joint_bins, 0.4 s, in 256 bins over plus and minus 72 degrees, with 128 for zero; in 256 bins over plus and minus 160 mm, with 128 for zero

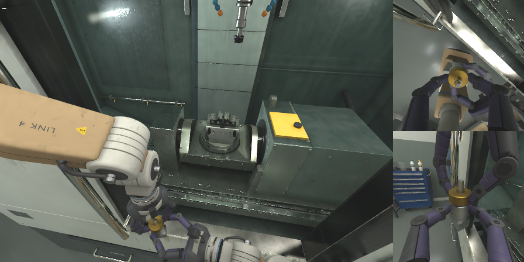R joints -3 24 -56 110 3 -8 101, 308 29 1106, 58 79 -17, 81 -59 0, 28, tips 0 -21 145, 0 23 146. L joints 113 -11 -122 101 -50 16 -53, 313 32 1141, 0 0 -100, 29 -96 0, 32, tips 0 24 145, 0 -24 146. Torso joints 748. Base. Head -15 40. Camera 96 -24 1627, 74 -20 -64, -26 -97 0

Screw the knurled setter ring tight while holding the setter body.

135 132 128 126 118 132 136 26 128 128 128 128 128 128 128 128 127 129 130 128 44 35 128 128 128 128 128 128 129 128 128 128 128 128
